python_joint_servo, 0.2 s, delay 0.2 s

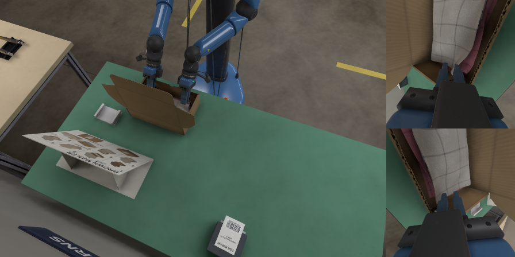R joints -14 -4 93 -11 -55 -71, 523 -140 871, 57 -2 -82, 82 -2 57, 16. L joints -28 1 87 -18 -57 -57, 525 45 871, 57 -1 -82, -82 1 -57, 16. Torso joints 802. Base. Camera 1056 360 1850, -38 -20 -90, -37 93 -5
right.servo_j([-0.246, -0.078, 1.616, -0.190, -0.953, -1.240])
right.gripper.move(0.016)
left.servo_j([-0.490, 0.019, 1.510, -0.320, -0.996, -0.995])
left.gripper.move(0.016)
torso.move(0.802)
base.move(0.000, 0.000, 0.000)

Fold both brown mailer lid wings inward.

right.servo_j([-0.244, -0.082, 1.635, -0.180, -0.974, -1.246])
left.servo_j([-0.492, 0.012, 1.529, -0.319, -1.008, -0.997])
